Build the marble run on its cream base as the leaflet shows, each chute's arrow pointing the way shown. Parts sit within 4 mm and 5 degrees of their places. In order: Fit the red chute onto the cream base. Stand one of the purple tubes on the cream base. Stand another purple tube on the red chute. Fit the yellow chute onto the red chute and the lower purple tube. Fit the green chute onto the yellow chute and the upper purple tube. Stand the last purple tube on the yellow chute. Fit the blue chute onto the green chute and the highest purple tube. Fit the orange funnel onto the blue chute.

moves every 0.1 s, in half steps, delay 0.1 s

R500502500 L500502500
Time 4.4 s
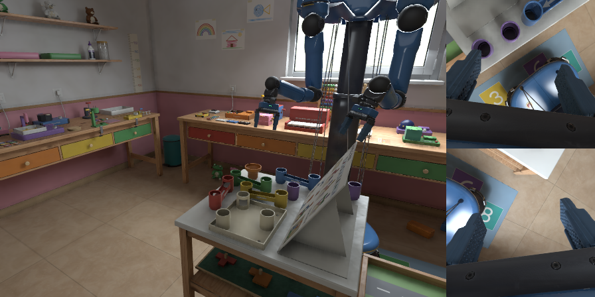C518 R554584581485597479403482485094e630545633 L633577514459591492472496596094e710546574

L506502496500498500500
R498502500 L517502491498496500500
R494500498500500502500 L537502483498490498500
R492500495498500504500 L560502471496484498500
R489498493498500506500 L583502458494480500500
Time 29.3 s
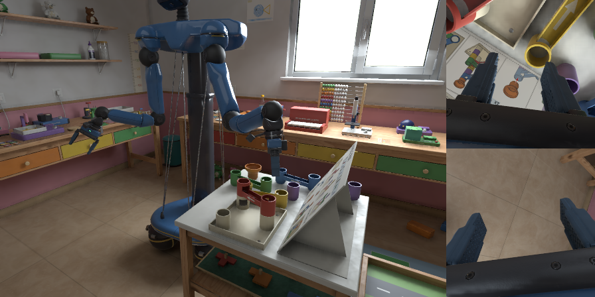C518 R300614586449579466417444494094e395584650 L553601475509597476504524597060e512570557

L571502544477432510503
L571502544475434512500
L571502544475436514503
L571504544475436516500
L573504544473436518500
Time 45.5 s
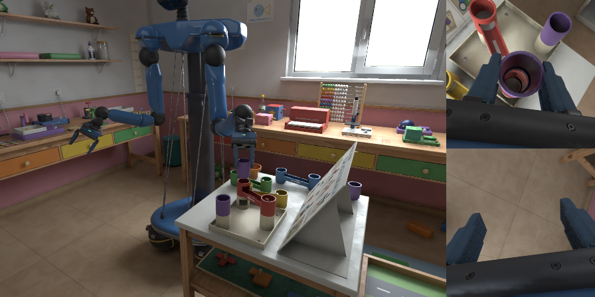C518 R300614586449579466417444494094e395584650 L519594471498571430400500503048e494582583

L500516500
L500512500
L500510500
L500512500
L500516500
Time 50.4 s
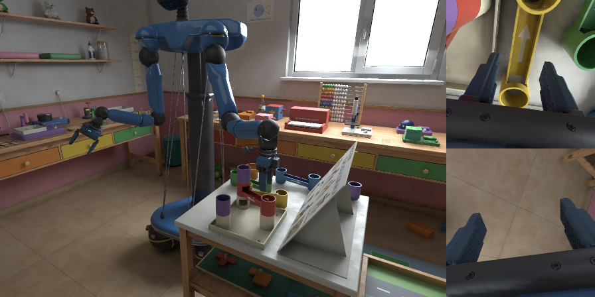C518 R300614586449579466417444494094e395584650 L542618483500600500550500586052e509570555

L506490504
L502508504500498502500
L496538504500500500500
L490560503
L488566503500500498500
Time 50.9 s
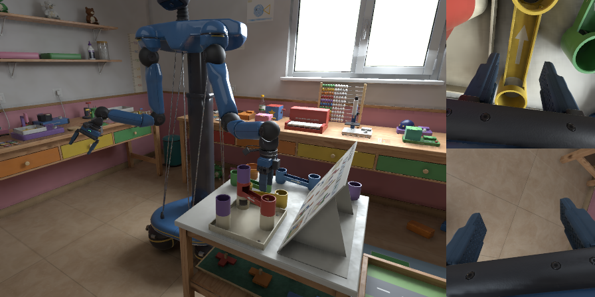C518 R300614586449579466417444494094e395584650 L542624484499600500550501586052e508571557

L490560503500500496460
L492544503500502498460
L496526502500500500460
L498510500
L500502500
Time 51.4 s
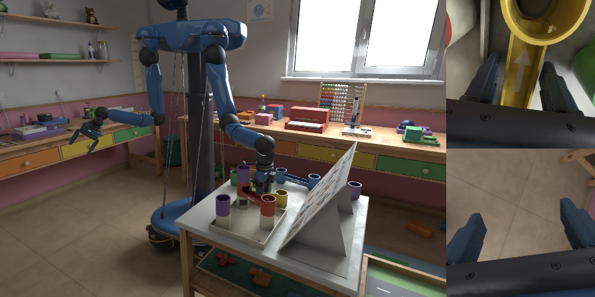C518 R300614586449579466417444494094e395584650 L540635485500600500550500586039e507572558

L500500500500500500461
hold
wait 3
L502488500498502500500
L506474496498506500500
L515454491498514502500
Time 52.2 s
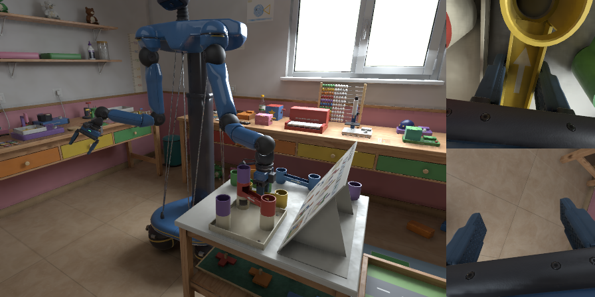C518 R300614586449579466417444494094e395584650 L540634485500600500551500586038e507572558

L521436484496526502500
L526422476492544501500
L529414468492558501500
L519416461492566497500
L505424458492570495500
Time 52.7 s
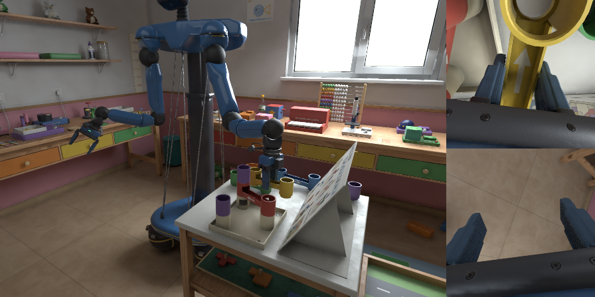C518 R300614586449579466417444494094e395584650 L547613478498600494580506559038e512566551

L491436455494572496500
L481446454494574496500
L474454452494576496500
L468462451496576496500
L464468453498574496500
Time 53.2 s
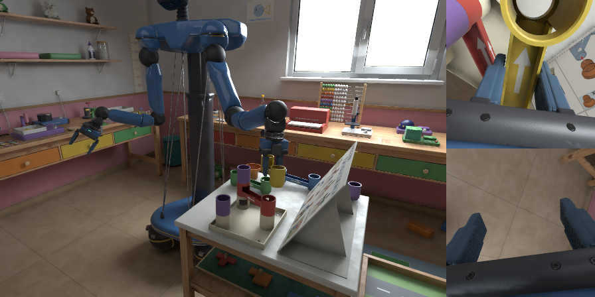C518 R300614586449579466417444494094e395584650 L542598465496599490600503492038e513558541

L461472455498574496500
L459474457500576496500
L459474459502576496500
L459474459502576494500
L457476461502576494500
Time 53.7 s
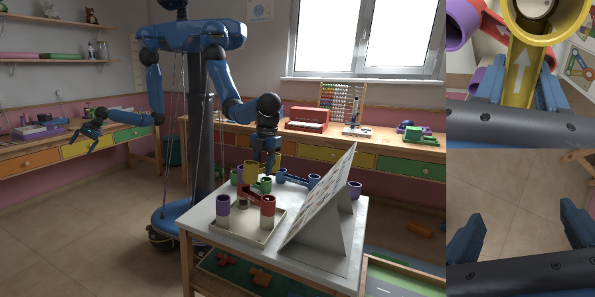C518 R300614586449579466417444494094e395584650 L531590453494600495568500427038e510546529

L457476463502574494500
L461478465500568494500
L468484471500558494500
L474492478500546494500
L483500485500530496500
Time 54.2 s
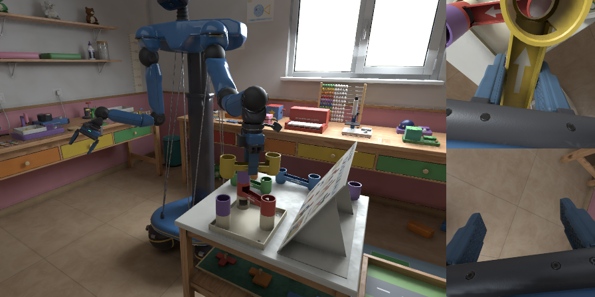C518 R300614586449579466417444494094e395584650 L521585443499600500511500401038e505536521

L491506491500518500500
hold
L500502500500502500500
hold
hold
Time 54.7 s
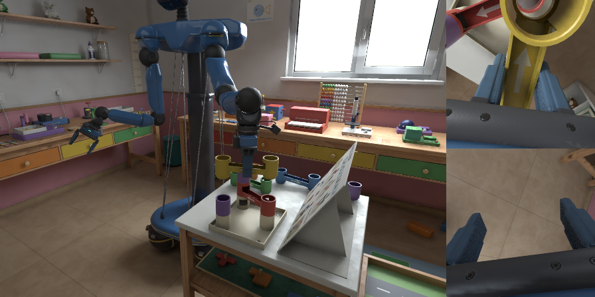C518 R301614586449579466417444494094e395584650 L519587442500600500499500400038e504534520

hold
R500510500e500510500 L500508500e500512502
R500526500e500526500 L500526500e500528502
R500540500e500538500 L500540500e500540502
R500544500e502542500 L500544500e500544500
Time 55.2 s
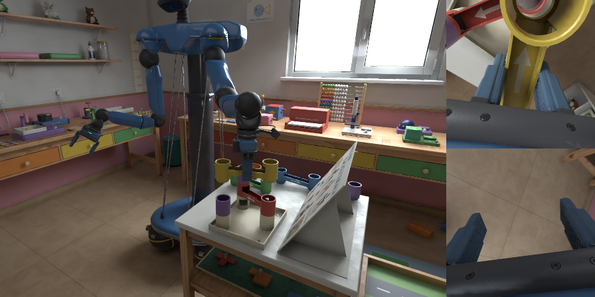C518 R300619586449579466417444494094e395589650 L519592442500600500499500400038e504539520

R500542500e500542500 L500540500e500544500
R500532502e500538500 L500530500e500538500
R500514502 L500514500
hold
hold
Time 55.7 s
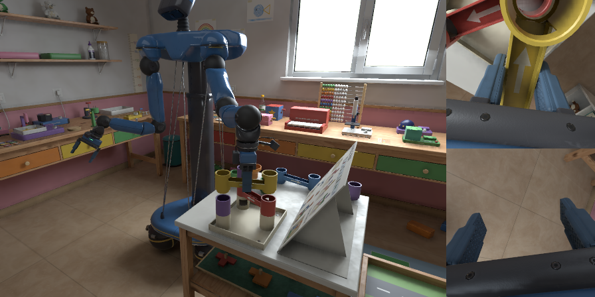C518 R300626586449579466417444494094e395596650 L519599441500600500499500400038e504546520

hold
hold
L502506500
L502514500
L500524502
R500500500 L500530502
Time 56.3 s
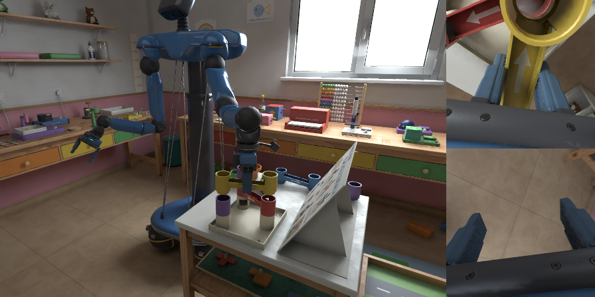C518 R300626586449579466417444494094e395596650 L519601441500600500499500400038e504547520

L500526500
L500516500
L500510500498500500500
L500510500
L500512500
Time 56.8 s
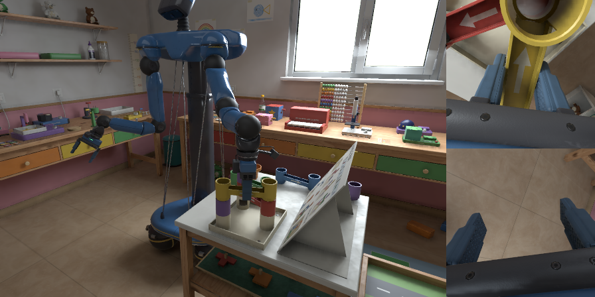C518 R300626586449579466417444494094e395596650 L519607442500600500499500400038e504548520

L500512500
L500514502
L500520502
hold
hold
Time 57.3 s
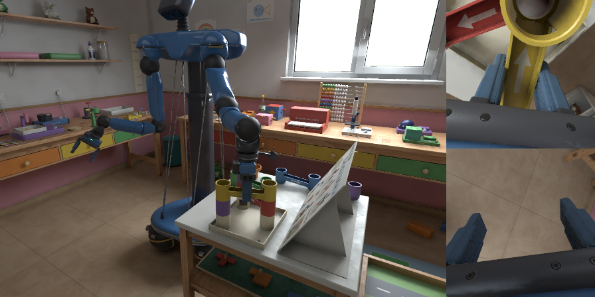C518 R300626586449579466417444494094e395596650 L519608442500600499499499400038e504546520

L500514502
L500508502500500500517
L500506502
hold
hold
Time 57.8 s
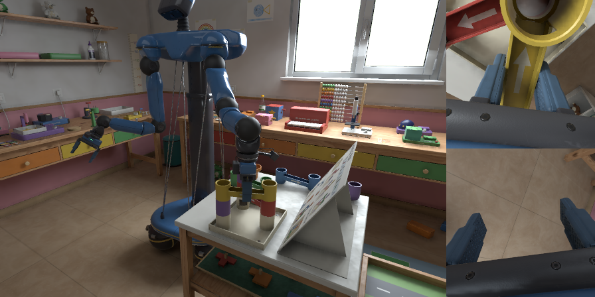C518 R300626586449579466417444494094e395596650 L519608442500600500499500400048e504548520

hold
hold
hold
hold
L500488500
L502474500498500498500
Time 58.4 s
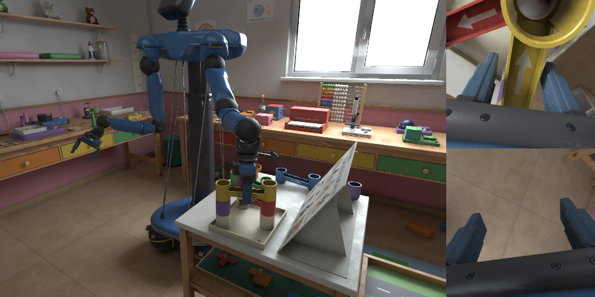C518 R300626586449579466417444494094e395596650 L519608442500600499499499400055e504548521

L508456503494502496500
L515442507490502495500
L525434514483504491500
L532440525479508486500
L535462541479510482500
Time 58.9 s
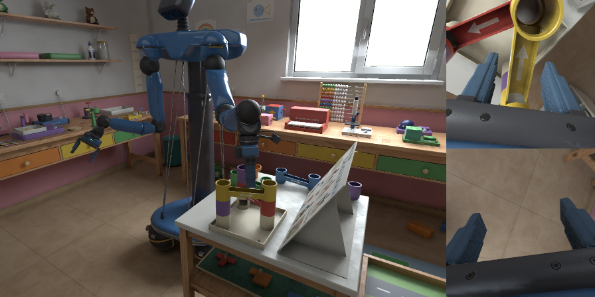C518 R300626586449579466417444494094e395596650 L524593445507599486495487401055e504559527

L538484557480510478500
L542504578482512477500
L543516598486514475503
L537520611492514475500
L529520615498514476505
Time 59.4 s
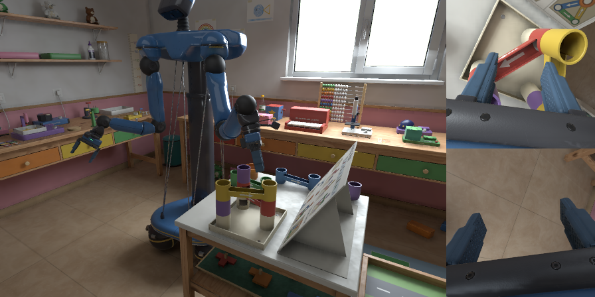C518 R300626586449579466417444494094e395596650 L535593468526592469479475406058e502581551

L515524616504514476500
L501530616508516479500
L487538613512518481500
L475544608513516483500
L468550602515516483500
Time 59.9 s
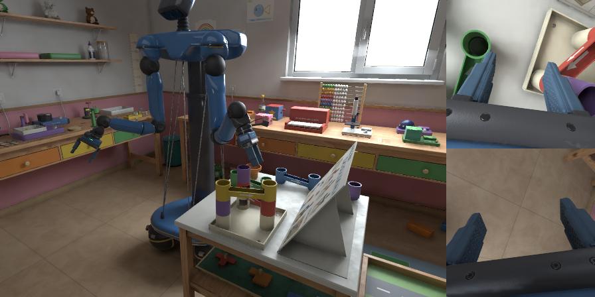C518 R300626586449579466417444494094e395596650 L534602499538587470460487409060e493594581

L465554592517516485500
L475554566513512491500
L487554543508508495500
L494542522504504496500
L499528508
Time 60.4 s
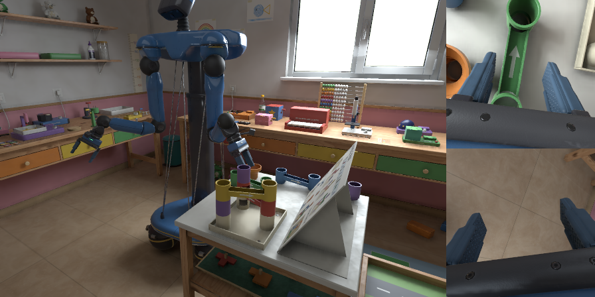C518 R300626586449579466417444494094e395596650 L528615516543587475451499413060e488596601

L502514502
hold
L500500500
hold
L500502498502500500500
L504514496
L510530497502502500500
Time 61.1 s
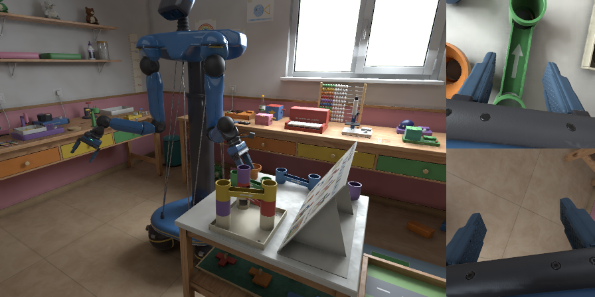C518 R300626586449579466417444494094e395596650 L528618516543587475451500413060e487596603

L512548499
L512558499500502500460
L510548499498502500460
L504530498498502500460
L502512498
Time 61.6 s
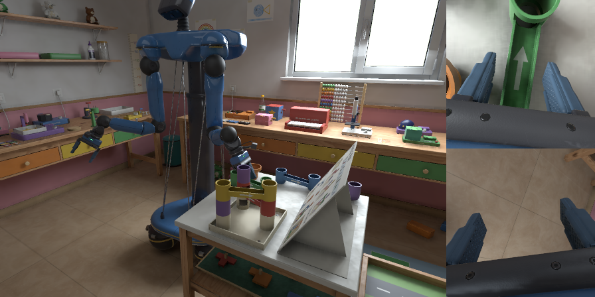C518 R300626586449579466417444494094e395596650 L531630515543587475449500414060e487596605

L500504500500500500460
L500500500500500500465
hold
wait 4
L498488498500498502500
L494476496500492506500
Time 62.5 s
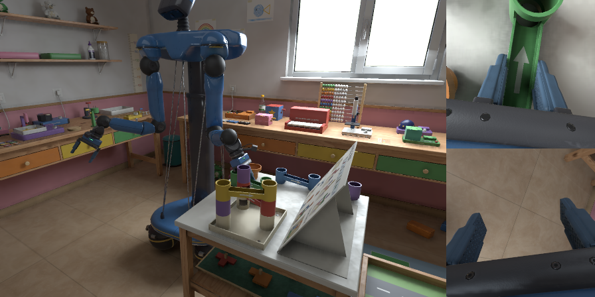C518 R300626586449579466417444494094e395596650 L531631515543587475449500414034e487596605

L485468487497482514500
L475462480492470525500
L466460469487456535500
L457464463487444539500
L453468460485438539500
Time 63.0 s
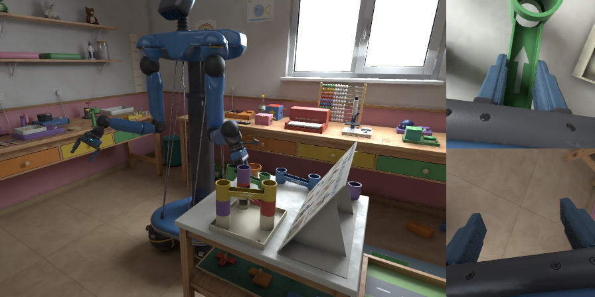C518 R300626586449579466417444494094e395596650 L525622509529593478478484404034e490596592

L453472458481438537500
L455474458479436534500
L457474459479434532500
L459476457482432531500
L461480457484430531500
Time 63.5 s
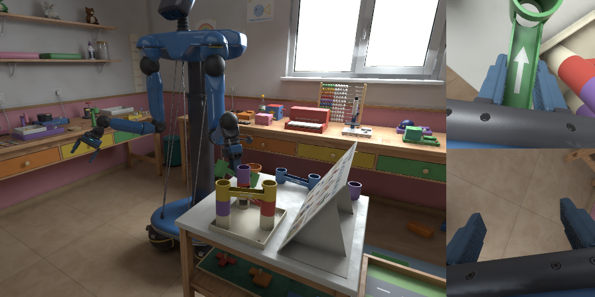C518 R300626586449579466417444494094e395596650 L512614497512596473544471415034e491594582

L463482457486428529500
L465484459490428529500
L469484459492430529500
L473486460494430532500
L475484460495428534500
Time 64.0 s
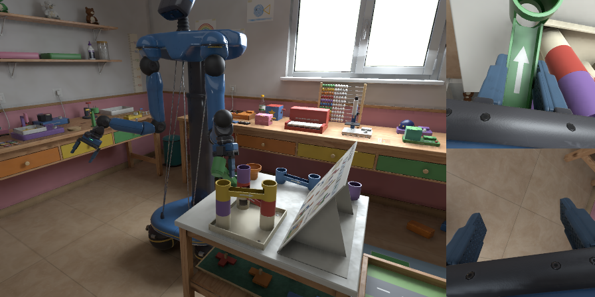C518 R300626586449579466417444494094e395596650 L503610487506595469590481461034e491593574

L477482460496428532500
L481480460496430532500
L485476461495430534500
L487472459497430534500
L489470459499430534500
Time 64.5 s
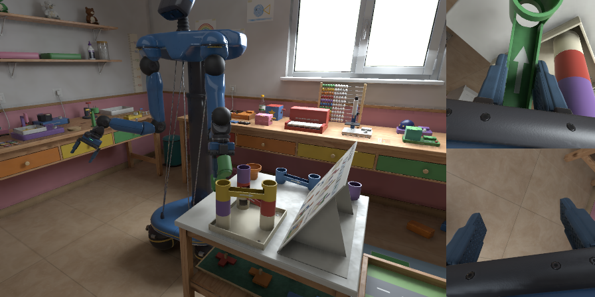C518 R300626586449579466417444494094e395596650 L497605475498594467595512529034e492589564

L493466459499432536500
L497464462499432536500
L499462464501430536500
L501460466501432536500
L504458468503432536500
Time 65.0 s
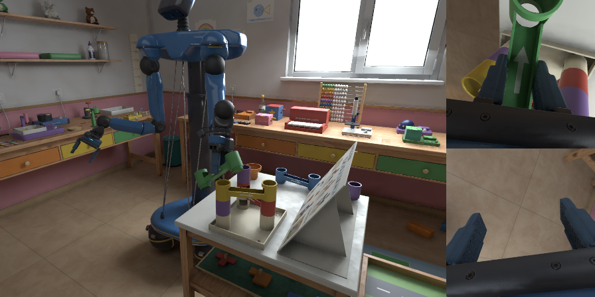C518 R300626586449579466417444494094e395596650 L496596464490592463548537579034e494584553

L506458472503432536500
L510460477503432538500
L514462481505434539500
L519466487507434539500
L525470492509434539500
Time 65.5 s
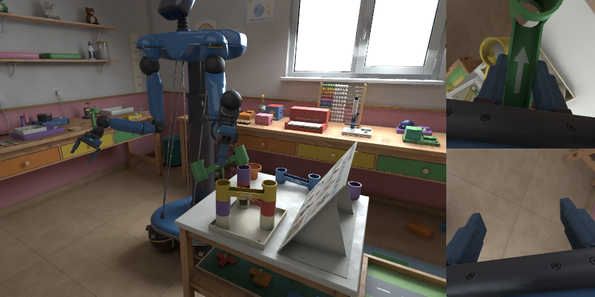C518 R300626586449579466417444494094e395596650 L498584456482588456469537588034e498578546

L530478498511436539500
L536486503513440537500
L534494507516450531500
L527502508514462525500
L520508506509476517500
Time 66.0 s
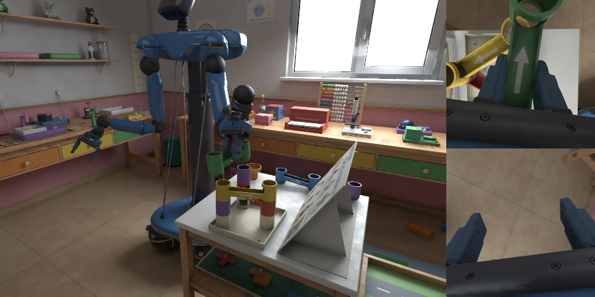C518 R300626586449579466417444494094e395596650 L507580456477587456419508558034e504576545

L512510503505488510500
L504506502
L502502502502498500500
hold
L500498500500500500500
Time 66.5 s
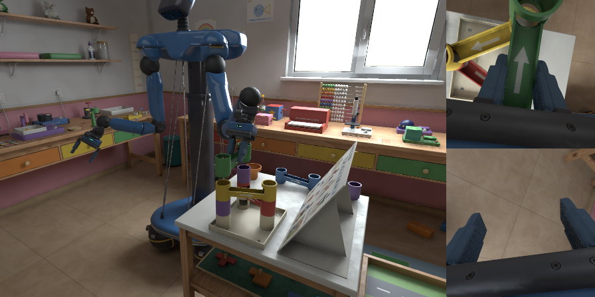C518 R300626586449579466417444494094e395596650 L509582457475587457414500551034e505576545

hold
L500506500
L498514500
L498524500
L500528500
L500522502
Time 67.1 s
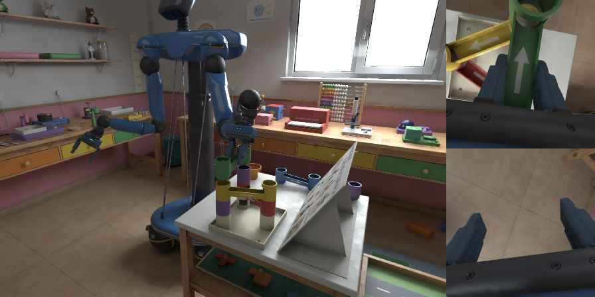C518 R300626586449579466417444494094e395596650 L509586457475587457414500551034e504578547

L502514502
L500512500
L500512500
L500512500
L500512500
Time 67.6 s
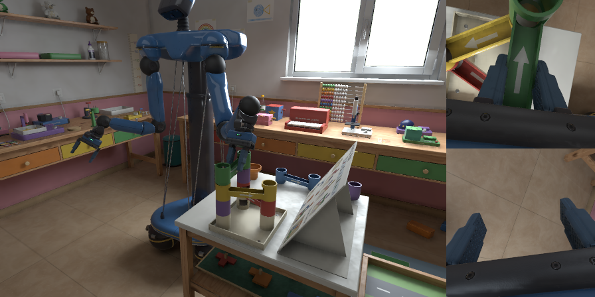C518 R300626586449579466417444494094e395596650 L509590457475587457414500551034e504579549

L500512500
L500518500
hold
hold
L498512498
L498508498500500502521
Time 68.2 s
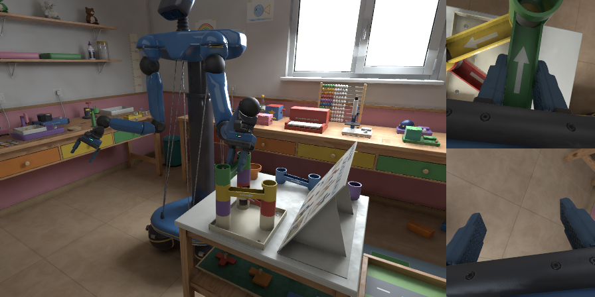C518 R300626586449579466417444494094e395596650 L509591457475587457414501551034e504579549

L500506498
hold
hold
L498506500
hold
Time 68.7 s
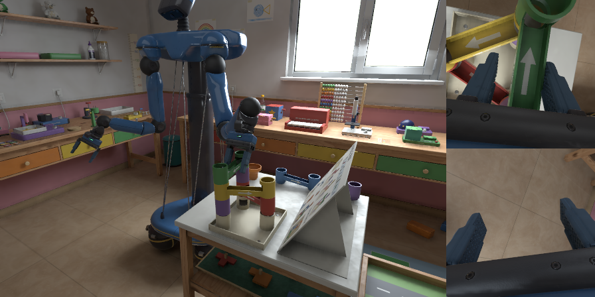C518 R300626586449579466417444494094e395596650 L509591457474586457414500551055e504579549

hold
hold
L500494500
L504478500498498500500
L516452503494494502500
L531436508490486505500
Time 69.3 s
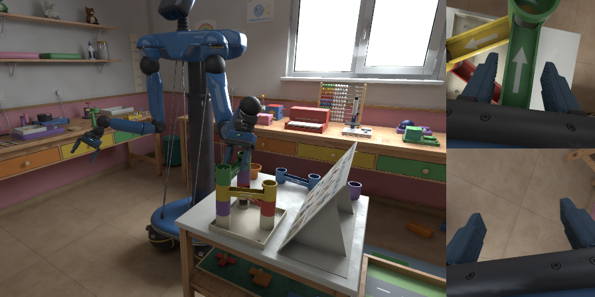C518 R300626586449579466417444494094e395596650 L510587457475586456413500550055e505578548

L555436518487478507500
L578446526488474505500
L600466536490472503500
L611488545492472503500
L614504551494474502500
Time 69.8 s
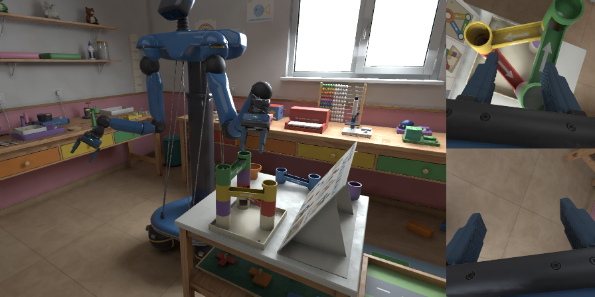C518 R300626586449579466417444494094e395596650 L530574464483579442404500529055e514580554

L612512553496474498503
L610520555498474496500
L610524557500476498500
L610528557500476498500
L610530557498476496500
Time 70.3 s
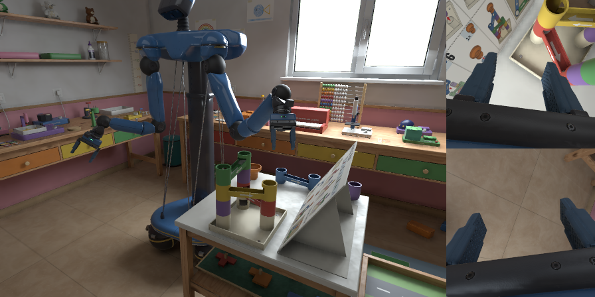C518 R300626586449579466417444494094e395596650 L562578480498578437400502505058e521582564

L610530557498476496500
L608532555498476498500
L608534553496476496500
L610534551496476496500
L611536545494476498500
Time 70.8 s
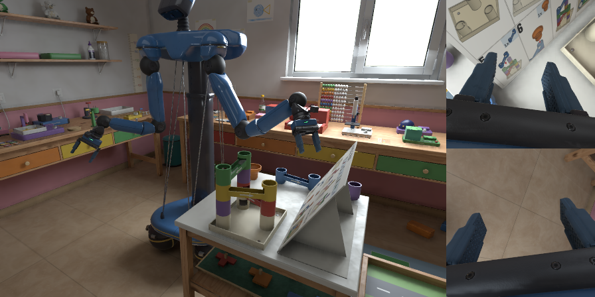C518 R300626586449579466417444494094e395596650 L589587494513576437401504484058e526583572

L611540537492474497500
L613548523492474497500
L610554509490474497500
L597560486488476497500
L581564466488480499500
